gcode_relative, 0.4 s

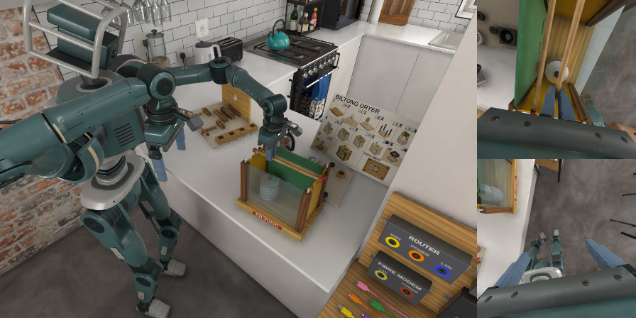R 357 -207 439, 0 0 -100, 0 -100 0, 110. L 575 103 237, 0 0 -100, -42 -91 0, 8. Base. Camera 636 -695 899, -17 74 -65, 98 22 0

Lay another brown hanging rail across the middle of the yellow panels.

T2 G91 G1 X-0.2 Y0.6 Z-6.8 A0.0 B0.0 C0.0 S5.2
